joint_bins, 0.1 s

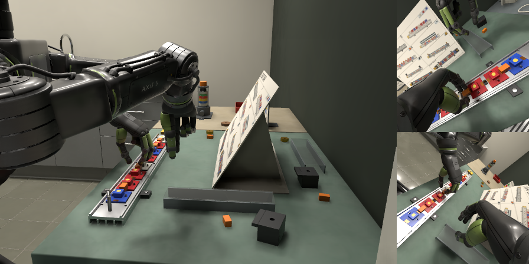R joints 83 67 -75 113 111 -69 -35, 402 -207 129, -1 -2 -100, 18 98 -2, 26, tips 15 26 124, 23 67 125, 6 68 125, -10 40 66, -21 39 60. L joints 84 13 -97 132 43 -94 100, 320 -46 53, 0 -2 -100, -94 34 -1, 19, tips 16 -32 123, 22 -66 124, 6 -66 124, -11 -43 56, -22 -42 51. Torso joints 378. Base. Camera 306 -889 368, 22 94 -28, 97 -23 0

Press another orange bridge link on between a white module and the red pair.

128 128 128 128 128 128 128 70 128 128 128 128 128 128 128 128 128 128 128 128 128 128 128 127 128 127 129 126 127 129 46 128 128 128 128 128 128 128 128 128 128 128 128 128 128 128 128 128 128 128
